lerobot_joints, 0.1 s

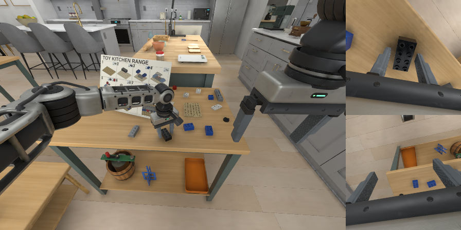R joints 107 53 -73 130 -62 106 -98, 290 -180 269, 0 0 -100, 0 100 0, 110. L joints 83 14 -99 70 87 -78 86, 509 47 21, 0 0 -100, -48 88 0, 48. Torso joints 327. Base. Camera 125 2 459, 76 2 -65, 3 -100 0
{"right_j1.pos": 106.5, "right_j2.pos": 53.3, "right_j3.pos": -73.5, "right_j4.pos": 129.8, "right_j5.pos": -62.5, "right_j6.pos": 105.6, "right_j7.pos": -98.2, "right_grip.pos": 100, "left_j1.pos": 83.0, "left_j2.pos": 13.7, "left_j3.pos": -99.1, "left_j4.pos": 70.4, "left_j5.pos": 87.3, "left_j6.pos": -77.6, "left_j7.pos": 86.5, "left_grip.pos": 44, "t1.pos": 327.3, "forward.pos": 0.0, "left.pos": 0.0, "turn_left.pos": 0.0}

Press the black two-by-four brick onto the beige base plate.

{"right_j1.pos": 106.5, "right_j2.pos": 53.3, "right_j3.pos": -73.5, "right_j4.pos": 129.8, "right_j5.pos": -62.5, "right_j6.pos": 105.6, "right_j7.pos": -98.2, "right_grip.pos": 100, "left_j1.pos": 82.8, "left_j2.pos": 13.6, "left_j3.pos": -99.1, "left_j4.pos": 70.1, "left_j5.pos": 87.1, "left_j6.pos": -77.5, "left_j7.pos": 86.4, "left_grip.pos": 7, "t1.pos": 327.3, "forward.pos": 0.0, "left.pos": 0.0, "turn_left.pos": 0.0}
